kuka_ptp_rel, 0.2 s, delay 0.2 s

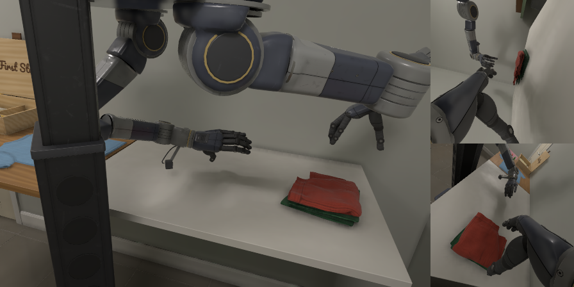R joints 13 85 -77 31 108 -104 -108, 572 -120 197, 4 -4 -100, -64 76 -6, 96, tips 15 -12 123, 21 105 124, 4 106 125, -13 107 121, -28 104 102. L joints 17 -41 5 112 97 -54 -148, 349 146 72, 83 -4 -56, -30 81 -51, 96, tips 15 36 106, 21 -130 107, 4 -130 108, -13 -130 105, -30 -124 85. Torso joints 589. Base. Camera -119 -584 462, 45 81 -37, 89 -46 7

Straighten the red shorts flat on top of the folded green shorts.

END
